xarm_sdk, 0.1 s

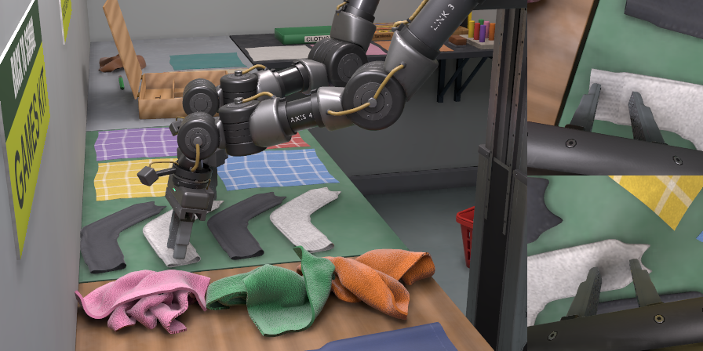R 519 -151 821, 0 0 -100, -71 -70 0, 36. L 600 81 823, 24 3 -97, 14 -99 0, 36. Base. Camera 705 1404 1437, -18 -92 -34, -98 20 -1
right.set_servo_cartesian([518.7, -150.6, 820.8, 179.9, -0.1, -45.2])
right.set_gripper_position(280)
left.set_servo_cartesian([600.0, 80.5, 823.2, -179.9, -13.8, 7.7])
left.set_gripper_position(279)
base.move(0.0, 0.0, 0.0)

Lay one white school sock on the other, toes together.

right.set_servo_cartesian([518.8, -150.7, 819.6, 179.9, -0.1, -45.2])
left.set_servo_cartesian([600.2, 80.5, 821.5, -179.9, -13.8, 7.7])
